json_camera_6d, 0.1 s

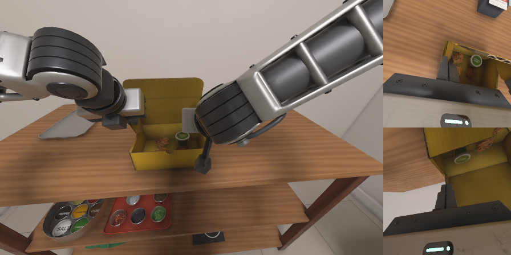R 31 -11 374, -6 3 100, -100 0 -6, 1. L -160 -19 360, -7 25 96, 99 -9 10, 1. Base. Head -5 33. Camera 325, 0 -83 -55
{"right": {"position": [0.031, -0.011, 0.374], "rotation": [0.004, 1.000, -0.027, -0.998, 0.003, -0.055], "gripper": 0.001}, "left": {"position": [-0.160, -0.019, 0.360], "rotation": [-0.117, -0.963, 0.244, 0.990, -0.095, 0.100], "gripper": 0.001}, "base": [0.000, 0.000, 0.000], "head": [-0.083, 0.584]}

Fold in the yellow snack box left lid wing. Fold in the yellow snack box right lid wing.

{"right": {"position": [0.032, -0.005, 0.375], "rotation": [0.004, 1.000, 0.025, -0.998, 0.006, -0.055], "gripper": 0.000}, "left": {"position": [-0.160, -0.012, 0.360], "rotation": [-0.117, -0.974, 0.194, 0.990, -0.100, 0.095], "gripper": 0.000}, "base": [0.000, 0.000, 0.000], "head": [-0.082, 0.584]}
